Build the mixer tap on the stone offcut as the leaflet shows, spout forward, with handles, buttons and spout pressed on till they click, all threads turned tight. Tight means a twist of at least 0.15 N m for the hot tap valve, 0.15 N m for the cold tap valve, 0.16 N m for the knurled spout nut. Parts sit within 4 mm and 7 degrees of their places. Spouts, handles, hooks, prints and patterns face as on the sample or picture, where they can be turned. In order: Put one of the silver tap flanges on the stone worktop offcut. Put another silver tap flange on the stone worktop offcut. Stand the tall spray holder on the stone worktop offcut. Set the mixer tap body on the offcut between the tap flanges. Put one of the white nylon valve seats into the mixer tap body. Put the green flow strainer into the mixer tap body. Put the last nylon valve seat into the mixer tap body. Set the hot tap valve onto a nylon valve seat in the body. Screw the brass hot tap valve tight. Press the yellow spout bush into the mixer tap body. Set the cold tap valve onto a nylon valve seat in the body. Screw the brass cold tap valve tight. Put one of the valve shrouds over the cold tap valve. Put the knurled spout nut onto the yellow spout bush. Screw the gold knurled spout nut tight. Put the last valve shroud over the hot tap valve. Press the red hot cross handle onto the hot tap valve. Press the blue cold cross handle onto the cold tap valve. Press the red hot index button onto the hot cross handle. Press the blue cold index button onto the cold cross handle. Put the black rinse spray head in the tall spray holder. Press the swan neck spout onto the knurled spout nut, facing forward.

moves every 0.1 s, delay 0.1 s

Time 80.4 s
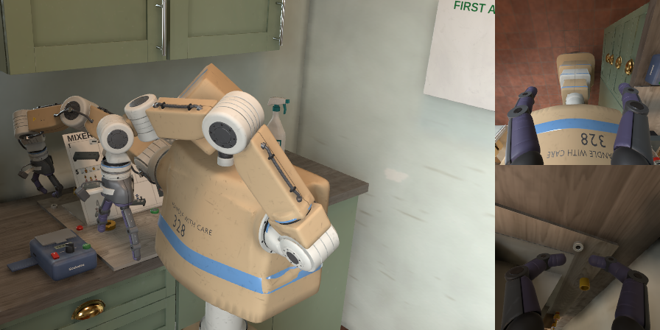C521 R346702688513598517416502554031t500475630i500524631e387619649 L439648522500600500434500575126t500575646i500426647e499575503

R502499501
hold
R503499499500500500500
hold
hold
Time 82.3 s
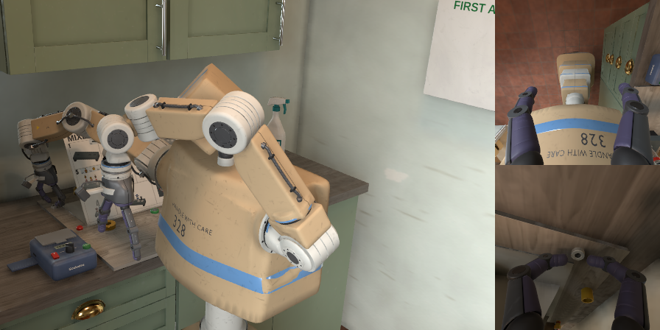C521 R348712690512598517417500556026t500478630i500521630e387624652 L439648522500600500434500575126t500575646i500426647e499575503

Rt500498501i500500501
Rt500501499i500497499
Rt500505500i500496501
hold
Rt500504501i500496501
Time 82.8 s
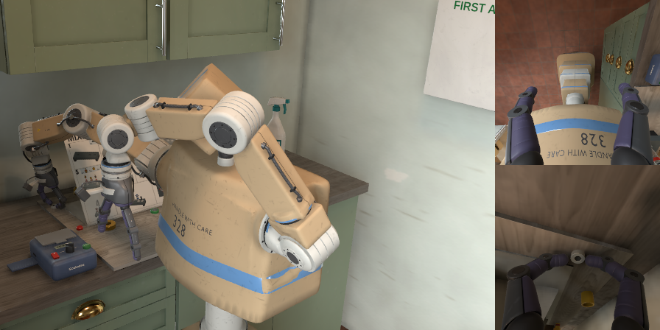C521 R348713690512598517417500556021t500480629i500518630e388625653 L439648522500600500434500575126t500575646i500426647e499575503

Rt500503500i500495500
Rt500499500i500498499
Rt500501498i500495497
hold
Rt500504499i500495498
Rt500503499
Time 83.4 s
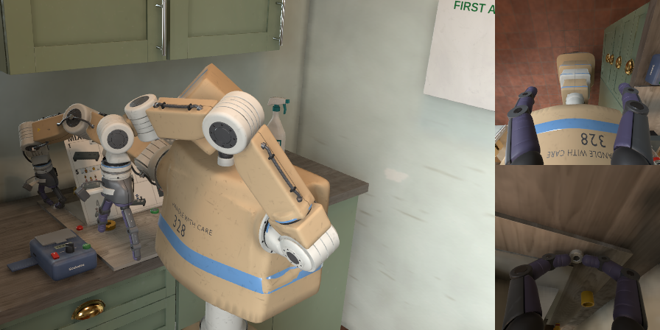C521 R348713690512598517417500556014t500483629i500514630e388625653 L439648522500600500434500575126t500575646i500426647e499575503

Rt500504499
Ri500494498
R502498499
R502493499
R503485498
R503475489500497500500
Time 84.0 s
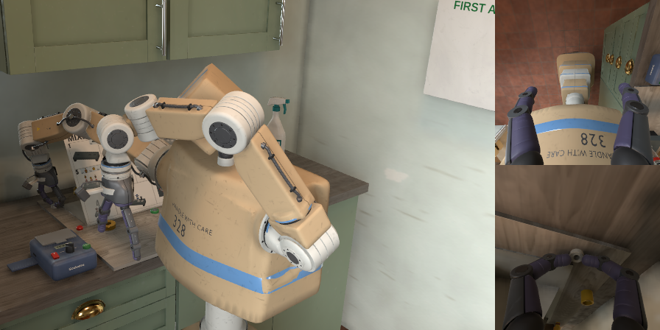C521 R348711690512598517417500556014t500483630i500514631e387624652 L439648522500600500434500575126t500575646i500426647e499575503

R503467477501494498500
R503464468501491496500
R503464462501488496500
R503464460501487495500e501467478
R503465461501488495500e498467470
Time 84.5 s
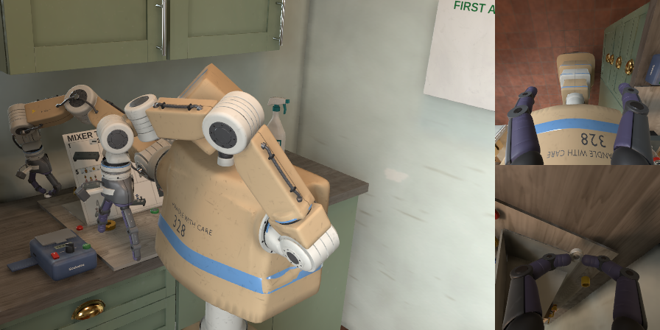C521 R347694675513597521409503542014t500483630i500514631e390611650 L439648521500600500434500575126t500575646i500426647e499575503

R503467462501490495500
R503471467500492496500
R502478476499494497500
R502486486
R502493494
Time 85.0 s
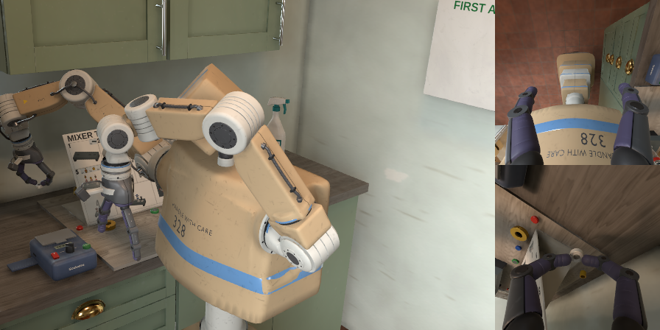C521 R348680659516596525404509527014t500483630i500514631e391597637 L439648522500600500434500575126t500575646i500426647e499575503

hold
R502498500500500500500
hold
B500501499
B499508493
B497522481
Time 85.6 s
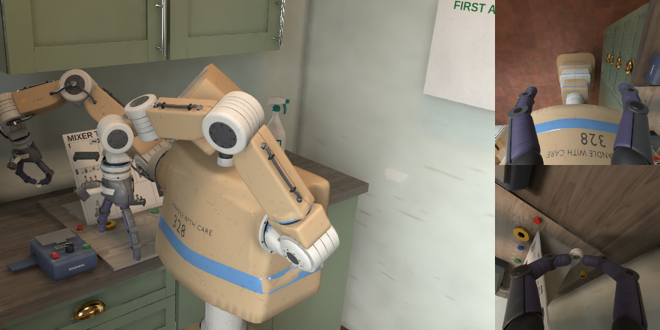C521 R348679658516596524404510527014t500483630i500514631e391596636 L439648522500600500434500575126t500575646i500426647e499575503

B495537468
B494548458
B493554453
B493554453
B494551455
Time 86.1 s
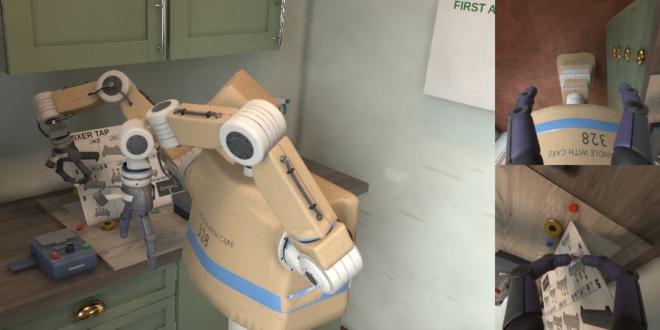C521 R381678661519596522409509540014t500483630i500514631e416595635 L452648513500600500445500584126t500575646i500426647e507575488

R499501502 B495544462
B496529475
B498515487
B497506489
B494507477
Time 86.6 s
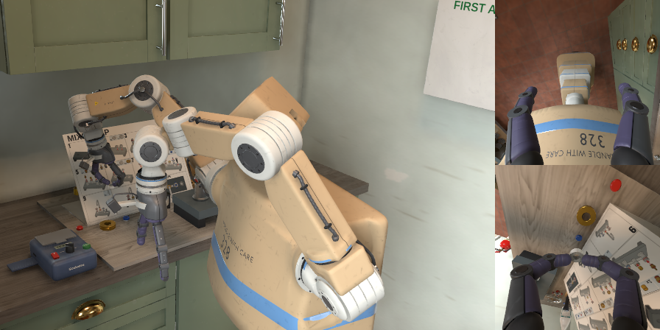C521 R404678661522596520413509549014t500483630i500514631e439597630 L459648507500600500454500589126t500575646i500426647e512575476

B490513460
B486518447
B485519442
B486518445
B488515455
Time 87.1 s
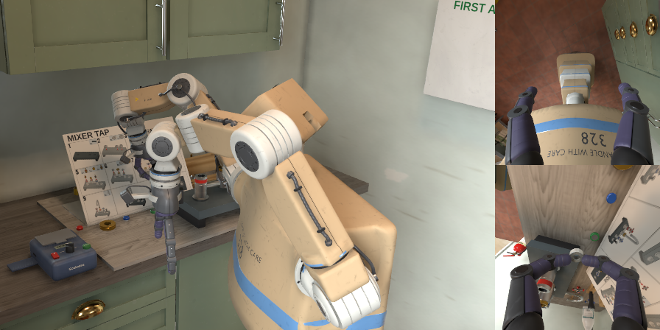C521 R437678676524596516423509563014t500483630i500514631e464596638 L466648514500600500470500595126t500575646i500426647e512575473

B493509472
hold
hold
hold
hold
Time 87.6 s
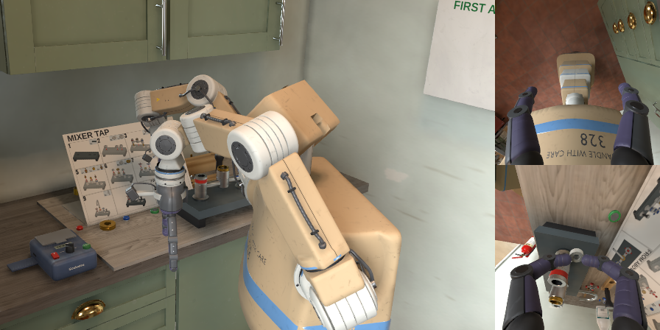C521 R450679681526596514428510569014t500483630i500514631e477596641 L467649517500600500477500597126t500575646i500426647e511575474

hold
hold
hold
hold
R506494500500498501500
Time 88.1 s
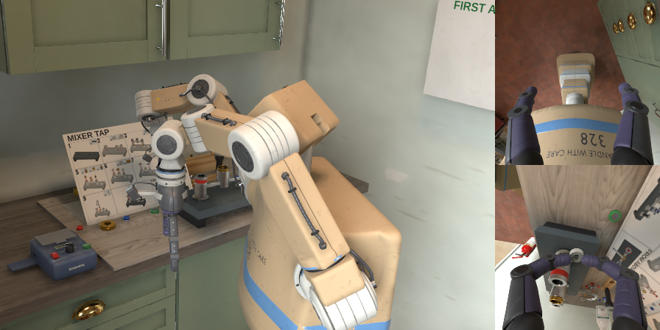C521 R450679680526596514428509569014t500483630i500514631e478596641 L467648517500600500477500597126t500575646i500426647e511575473

R513488501500495502500e514488500
R524482505499488504500e532480504
R533478508499482506500e549478508
R539481512499479507500e559485512
R540488513500480506500e556493511
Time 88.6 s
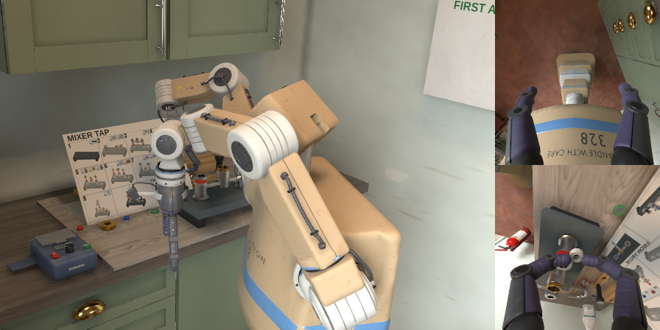C521 R461671684515597517415504552014t500483630i500514631e493588643 L467648517500600500477500597126t500575646i500426647e511575473

R528497510500486503500
R516502506500492501500
R507502502
hold
hold
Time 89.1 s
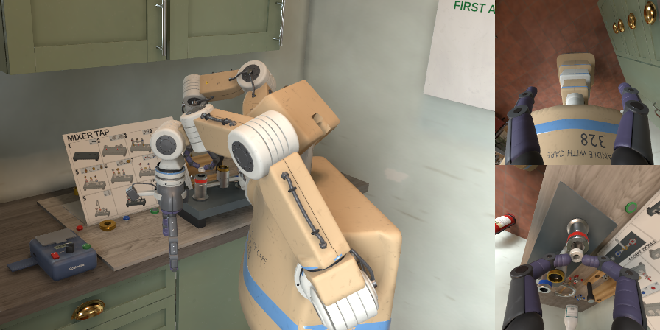C521 R471671688508598519406500535014t500483630i500514631e511587647 L467649517500600500477500597126t500575646i500426647e511575473

hold
Rt500504497i500495498
hold
hold
hold
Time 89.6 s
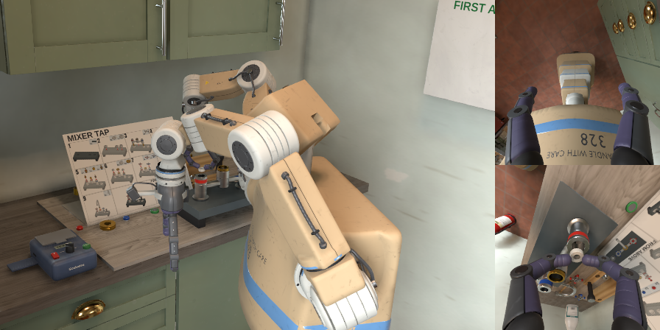C521 R471671688508598519406501535014t500484629i500514631e511586647 L467648517500600500477500597126t500575646i500426647e511575473

Rt500504498i500493497
R501499500
hold
hold
hold
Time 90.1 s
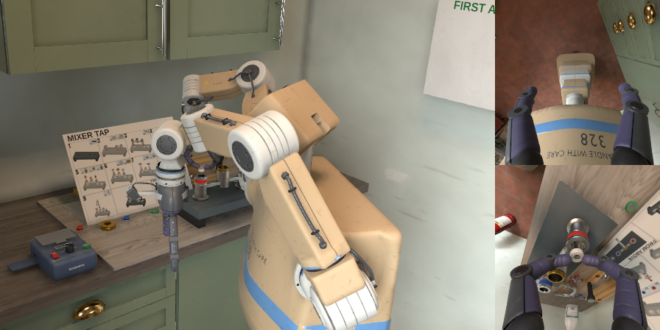C521 R471671688508598519406501535014t500484629i500514632e511587647 L467648517500600500477500597126t500575646i500426647e511575473

R501499499
R501501499
R501503499
R501504499
R501504499
R501504499
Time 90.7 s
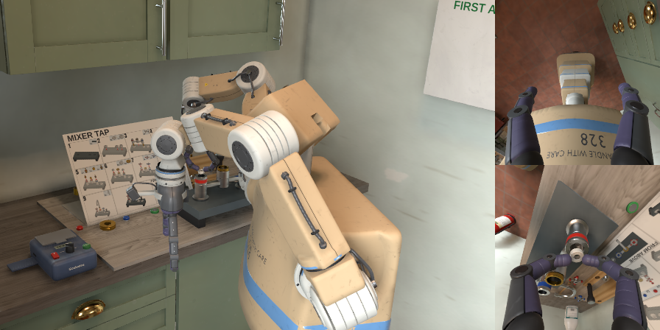C521 R471673689508598519406501535014t500484629i500514632e511588648 L467648517500600500477500597126t500575646i500426647e511575473

R501504499
R502504499
R502504499
R501504499
R501502499
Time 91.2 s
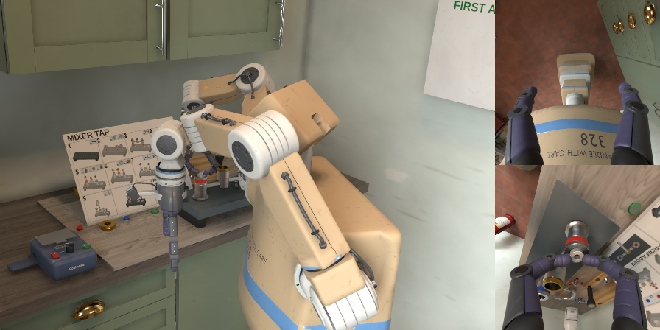C521 R471677688508598519406501535014t500484629i500514632e511589649 L467648517500600500477500597126t500575646i500426647e511575473

R502500499t500504499i500492495
hold
hold
hold
Rt500502499i500497498
Rt500500499i500499500
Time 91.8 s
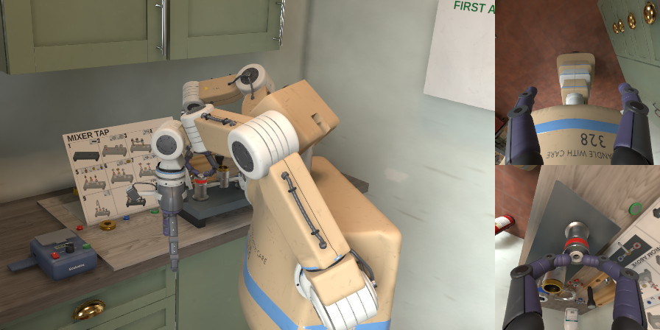C521 R471677688508598519406501535014t500483630i500514631e511590649 L467648517500600500477500597126t500575646i500426647e511575473

Rt500498500i500502500
Rt500495500i500505500
Rt500495500i500508500
Ri500508500
Rt500498500i500507500
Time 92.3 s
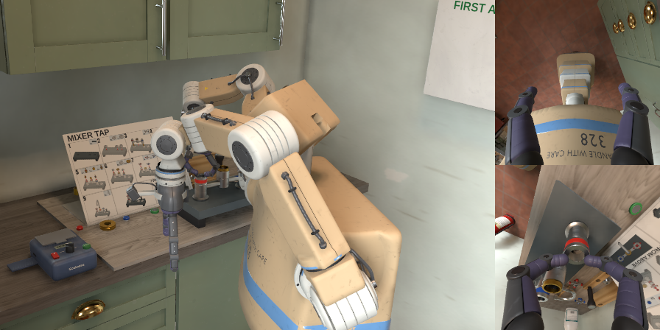C521 R471677688508598519406501535023t500479630i500519630e511590649 L467648517500600500477500597126t500575646i500426647e511575473

hold
R501495499
R501490499t500501501i500501501
R497482499500497500500t500495500i500505500
R490475499498491499500i500504500
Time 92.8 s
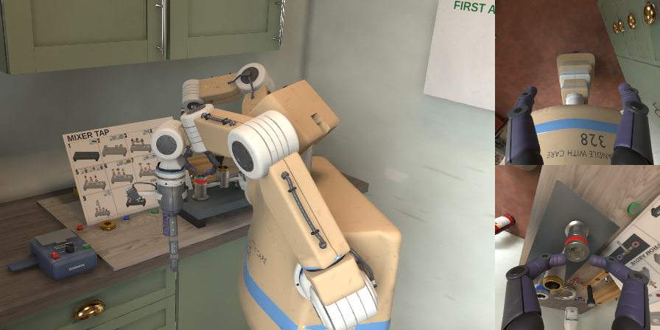C521 R470675689508598519406501535030t500478630i500524631e511589649 L467648517500600500477500597126t500575646i500426647e511575473

R478480500496483498500t500495500
R464494502495474498500
R458509503494469498500
R460519503494467498500
R467524502494466498500
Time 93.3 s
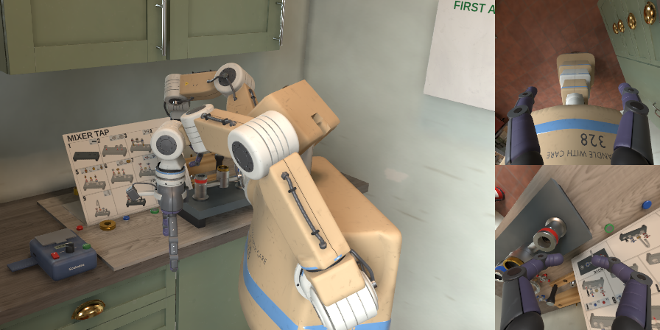C521 R453672689505599513400506492039t500472630i500528630e496588645 L467648517500600500477500597126t500575646i500426647e511575473

R472527502494466499500
R474531501494466501500
R475535501495466501500
R477538501496468502500
R481537501496474502500
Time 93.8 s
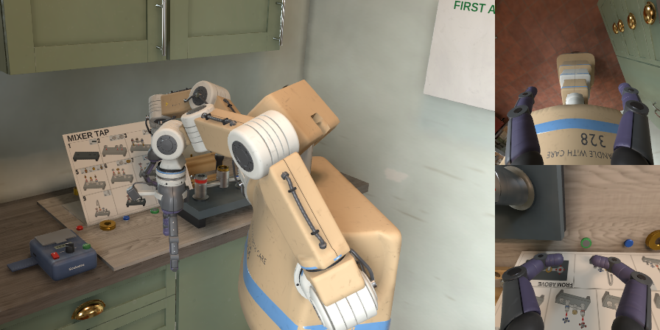C521 R437690690502600504425504434039t500472630i500528630e479601646 L467648517500600500477500597126t500575646i500426647e511575473

R487532501497480502500
R495521500499488502500
R500511499
R502503498500499501500
hold
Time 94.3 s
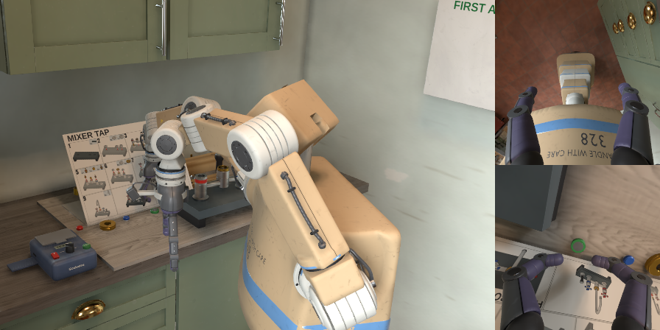C521 R432703691500600501444500417039t500472630i500528630e473612648 L467648517500600500477500597126t500575646i500426647e511575473

hold
hold
R501503499
R502509499t500504500i500496500
R502514499t500503499i500497499
R502517499t500503500i500497500
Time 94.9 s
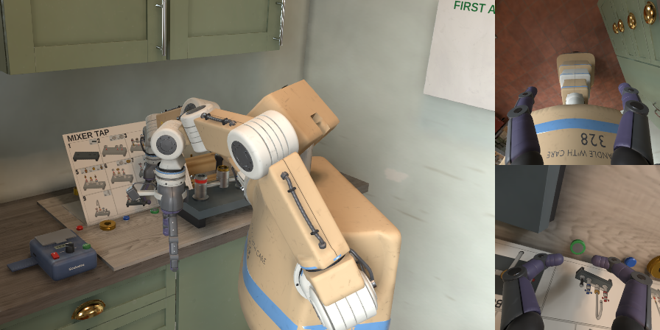C521 R432705691500600501444500417038t500473630i500527630e473614648 L467648517500600500477500597126t500575646i500426647e511575473

R502516499t500501499i500498499
R502511499t500501500i500499500
R501504498i500497500
Rt500499501i500501501
Rt500500501i500500501
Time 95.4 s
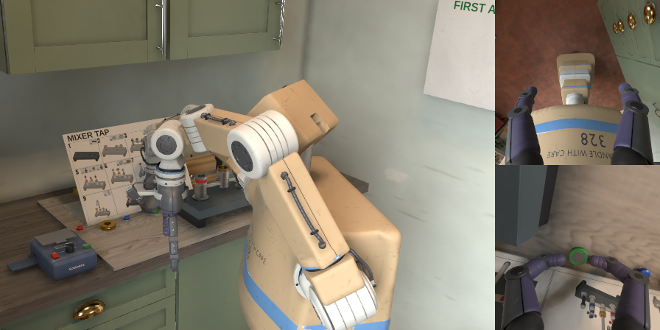C521 R432713691500600501444500417031t500476630i500524630e472619649 L467648517500600500477500597126t500575646i500426647e511575473

Rt500504500i500496500
Rt500505500i500495500
Rt500505500i500495500
Rt500503500i500495500
Rt500498500i500499500
Rt500500498i500496498
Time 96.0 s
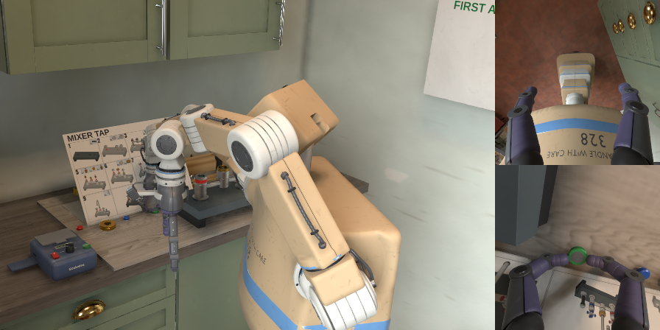C521 R432713691500600501444500417023t500480631i500520631e472619649 L467648517500600500477500597126t500575646i500426647e511575473

Rt500501498i500496498
Rt500504499i500494498
Rt500504499i500494498
Rt500505498i500493497
Rt500505498i500492497
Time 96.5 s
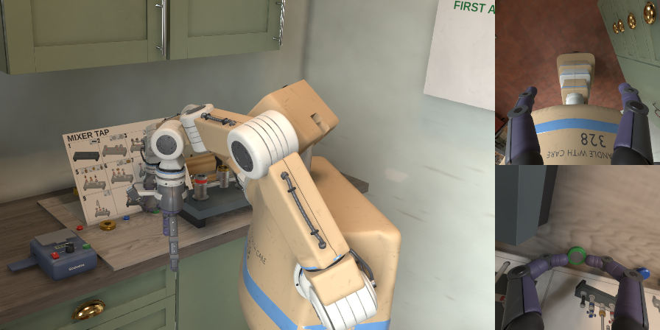C521 R432713691500600501444500417022t500479630i500518630e472619649 L467648517500600500477500597126t500575646i500426647e511575473

hold
R502492498
R503484499
R507470500500502500500
R513459500500505500500
R520453501501508500500
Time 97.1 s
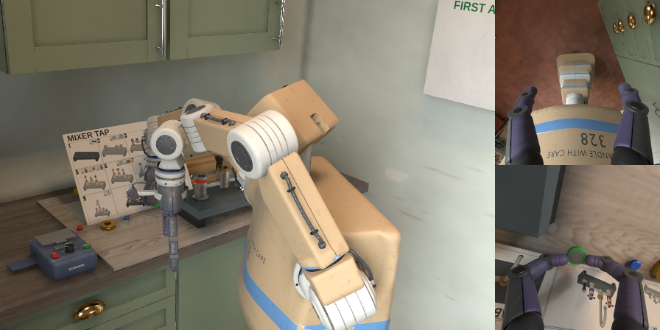C521 R433704691500600500442500418022t500479630i500518631e474614649 L467648517500600500477500597126t500575646i500426647e511575473

R526451503501510499500
R531454504500511499500
R534456505500512499500
R538459506500513499500e522475493
R541463506500513499500
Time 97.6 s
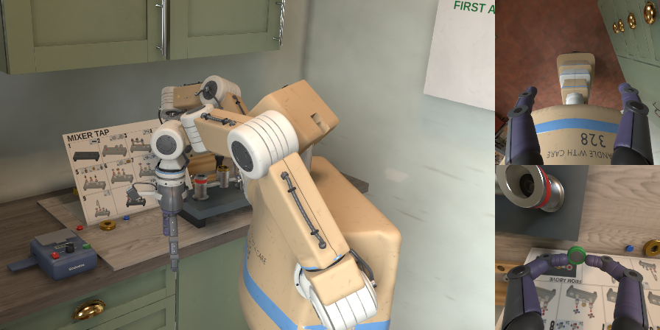C521 R448680694499600502427501431022t500479630i500518631e486598648 L467648517500600500477500597126t500575646i500426647e511575473

R545467507500513499500
R547471508500513500500
R550477509500512500500
R551483509499511500500
R548491508499509499500
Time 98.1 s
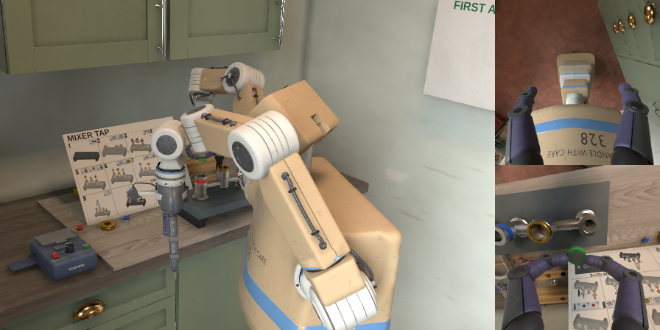C521 R473666699499600501413500450022t500479630i500518631e503587646 L467648517500600500477500597126t500575646i500426647e511575473

R543499507499507499500
R529506505500505499500
R514509502
R505506500500501500500
hold
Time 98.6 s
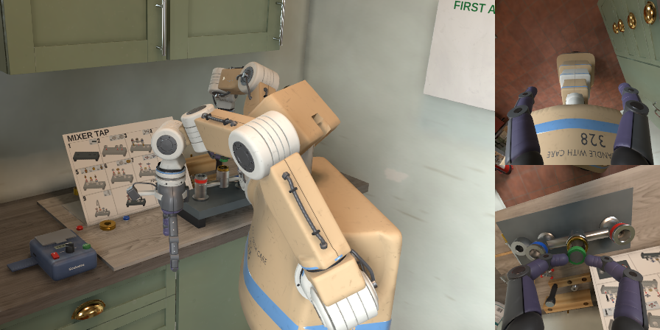C521 R488668702499600500409500459022t500479630i500518631e513587647 L467648517500600500477500597126t500575646i500426647e511575473

R501499498
hold
hold
hold
R501500500
R501501500
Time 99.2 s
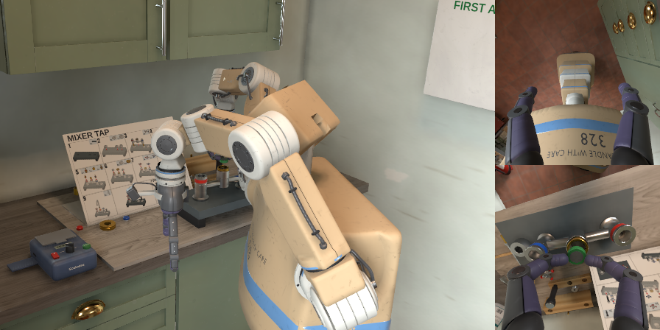C521 R488668702499600500409499459022t500479630i500518631e513587647 L467648517500600500477500597126t500575646i500426647e511575473

R501503499
R501503499
R500503499
R500503499
R501504499
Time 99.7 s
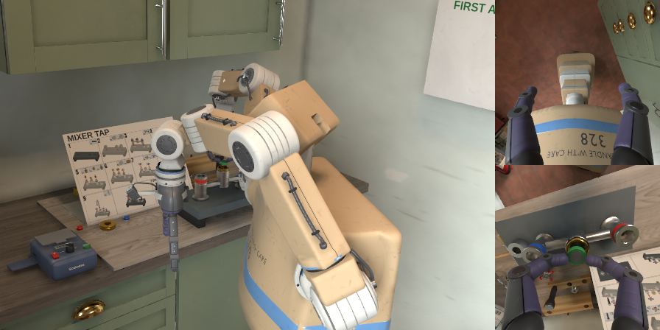C521 R488670703499600500409499459022t500479630i500518631e513588648 L467648517500600500477500597126t500575646i500426647e511575473

R501504499
R501504499
R501504499
R502503499
R502503499
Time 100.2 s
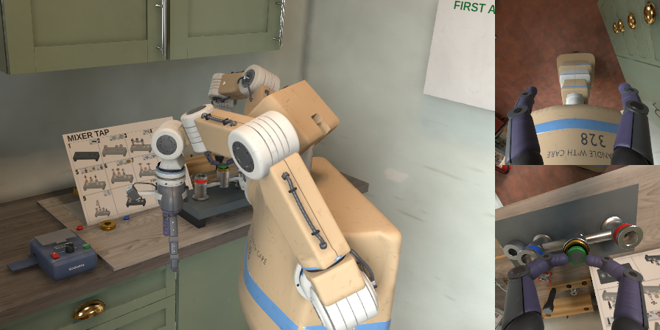C521 R487673703499600500409499459022t500479630i500518631e514590649 L467648517500600500477500597126t500575646i500426647e511575473

R502502499
R501501499
hold
hold
Rt500503499i500496498
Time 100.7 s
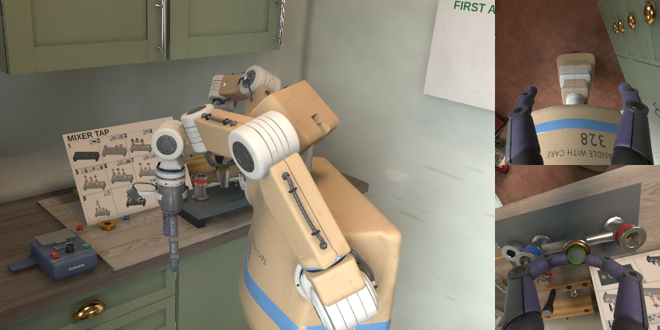C521 R488674703499600500409500459022t500479630i500518631e514590650 L467648517500600500477500597126t500575646i500426647e511575473

Rt500500499i500499500
Rt500498500i500502500
Rt500495500i500505500
Rt500495500i500506500
hold
Rt500497501i500504501
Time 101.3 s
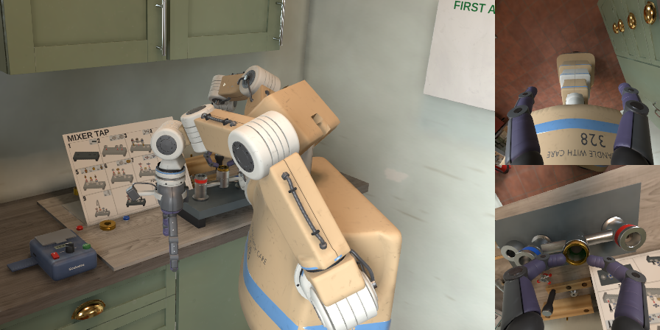C521 R487674703499600500409499459030t500475630i500522630e514590650 L467648517500600500477500597126t500575646i500426647e511575473

Ri500502501
Ri500502500
Rt500502500i500501500
R502495499
R502489499
R495485503501500498500t500501500i500499500
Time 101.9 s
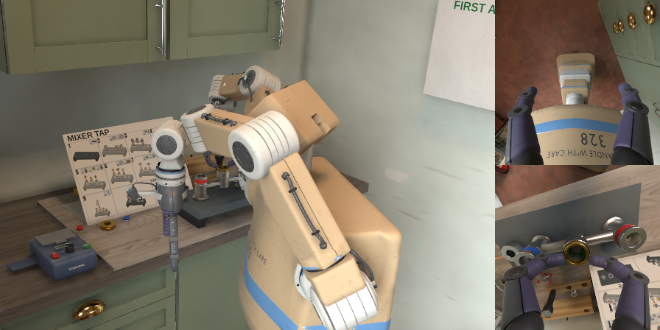C521 R488674703499600500409499459034t500474630i500525631e514590650 L467648517500600500477500597126t500575646i500426647e511575473

R482485510503499496500
R470494518505498493500 L501499499
R463507525507497489500
R464517529508497488500
R470523528508498490500
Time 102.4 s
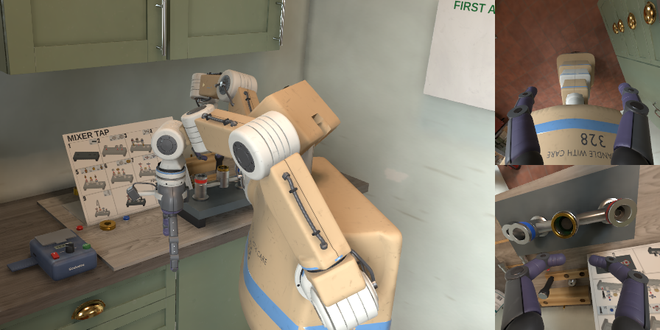C521 R476671710510599507410512457032t500475630i500524631e493595649 L467648517500600500477500597126t500575646i500426647e511575473

R481521522506499493500
R491515515504499496500
R497508508
R499502502
hold
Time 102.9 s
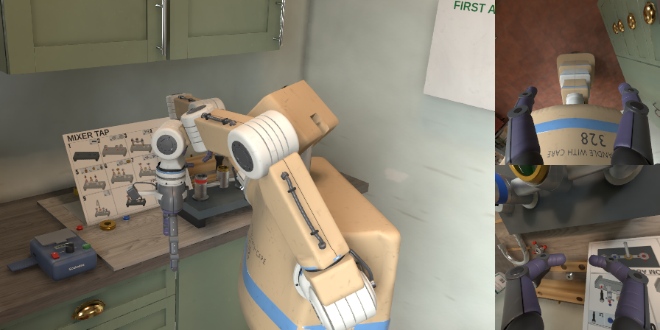C521 R466681721523596516414528457032t500475630i500524631e477615651 L467648517500600500477500597126t500575646i500426647e511575473

hold
hold
hold
hold
R503498497
hold
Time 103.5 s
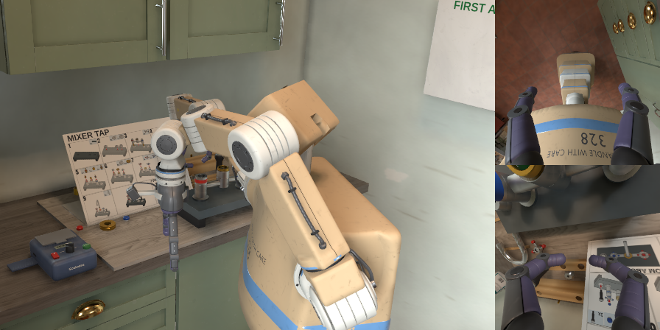C521 R466681722522596516414527457032t500475630i500524631e477615652 L467648517500600500477500597126t500575646i500426647e511575473

hold
hold
B498499501
B491497504
B482493508
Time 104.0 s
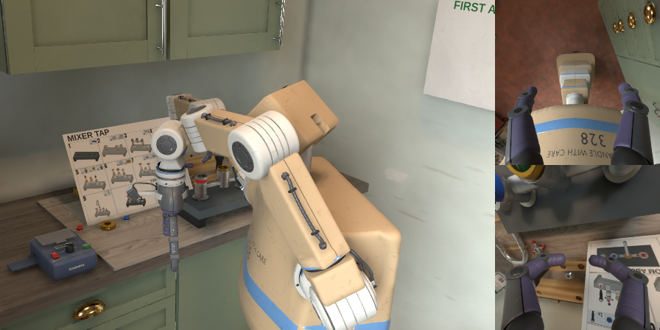C521 R465681722522596516414527457032t500475630i500524631e478614652 L467648517500600500477500597126t500575646i500426647e511575473

R505499499500500500500 B473489512
B464486516
B456483520
B450481522
B447479524
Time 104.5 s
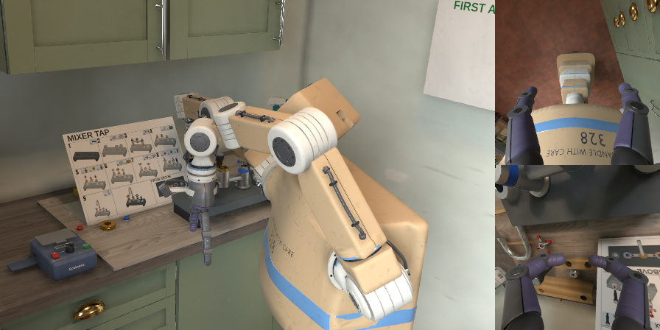C521 R471681729522596517417527452032t500475630i500524631e486615659 L485648525500600500471500596126t500575646i500426647e529575482

B445478525
B442477526
R502498499 B442477526
B445478525
B451480522
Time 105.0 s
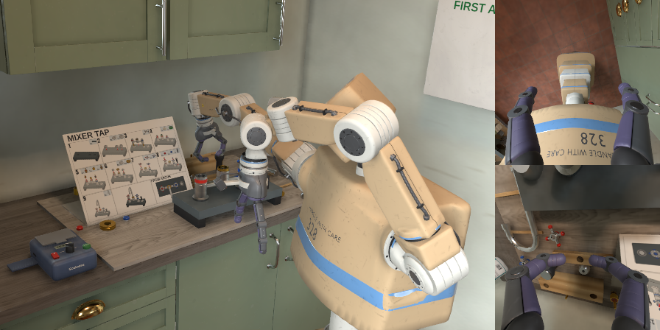C521 R478681741520596519422527444032t500475630i500524631e499615672 L512648540500600500462500592126t500575646i500426647e559575501

B455482520
B462485517
B469488514
B478491510
B488495506
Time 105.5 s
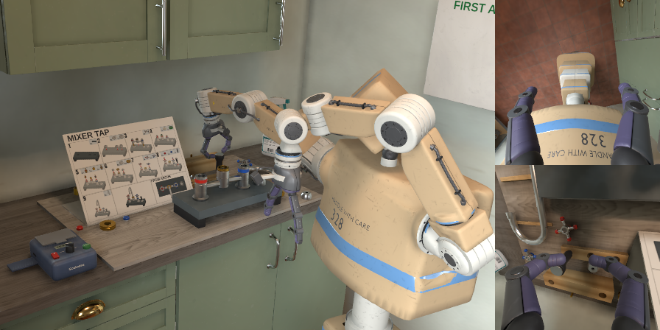C521 R483681750518596521426527439032t500475630i500524631e509615683 L529648551500600500456500590126t500575646i500426647e580575516

hold
B497496502
B494491505
B490485508
B487480511
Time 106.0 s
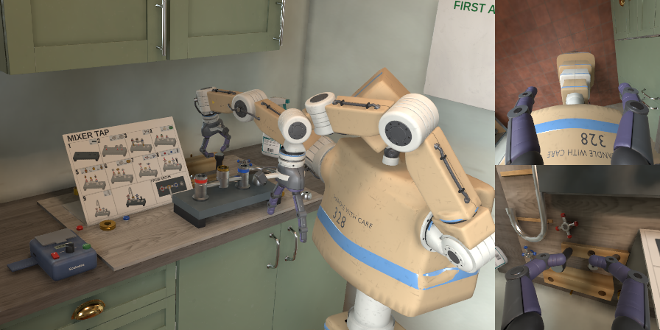C521 R481681752518596521427528438032t500475630i500524631e509615687 L531649554500600500454500589126t500575646i500426647e584575521

B484475513
B481470516
B479468517
B476465519
B475462521
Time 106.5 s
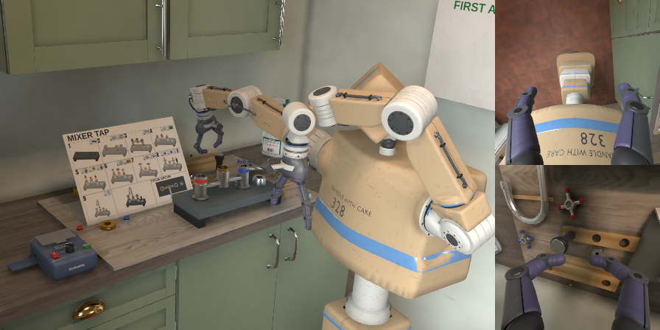C521 R473681764517596522430527434032t500475630i500524631e506615699 L534648569500600500449500586126t500575646i500426647e589575538

B474460522
B473458522
B472458522
B473459522
B473459522
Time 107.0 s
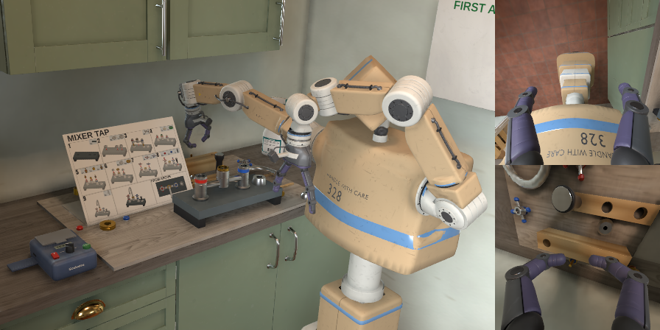C521 R461681780515596523436527428032t500475630i500524631e498615717 L538648591500600500442500582126t500575646i500426647e595575563

B474461521
B477465519
B478466518
B480470515
B483475513
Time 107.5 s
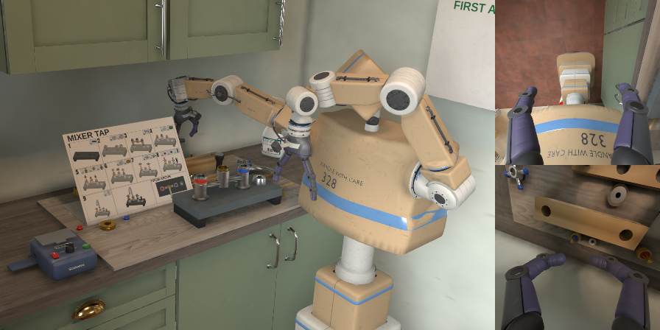C521 R448681793513596524442527424032t500475630i500524631e490614733 L539648609500600500437500577126t500575646i500426647e598575587

B486479511
B489484509
B493490506
B497495503
hold
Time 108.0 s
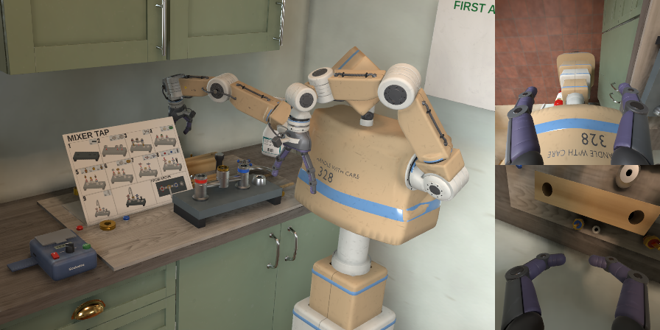C521 R443681798513596525444527422032t500475630i500524631e486614741 L540648618500600500434500575126t500575646i500426647e599575599

R503498498
hold
hold
hold
hold
